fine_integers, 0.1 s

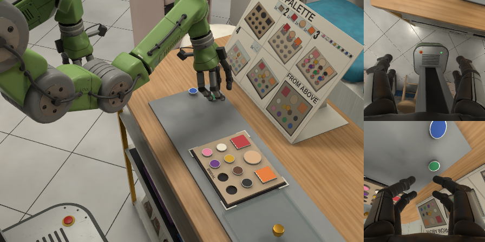R 614 -127 66, 17 -30 -94, 86 52 -1, 35, tips 19 -25 146, 18 25 146, -18 25 146, -18 -25 146. L 305 89 110, 0 0 -100, 0 -100 0, 126, tips 18 74 147, 18 -74 147, -18 -74 147, -18 74 147. Base. Camera 44 -822 803, 39 61 -69, 84 -55 -2
61428,-12680,6621,13891,24625,-2641,3450,1866,-2507,14643,1842,2544,14641,-1842,2529,14618,-1842,-2507,14649,30546,8934,11006,-31408,1,7,12610,1843,7401,14657,1842,-7408,14653,-1842,-7408,14653,-1842,7409,14653,0,0,0

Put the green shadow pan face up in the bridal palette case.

62805,-10754,5627,13853,24635,-2453,3427,1858,-2446,14625,1842,2534,14646,-1842,2539,14613,-1842,-2454,14604,30551,8949,10993,-31426,0,15,12610,1842,7402,14656,1842,-7410,14652,-1842,-7410,14652,-1842,7410,14652,0,-7,1
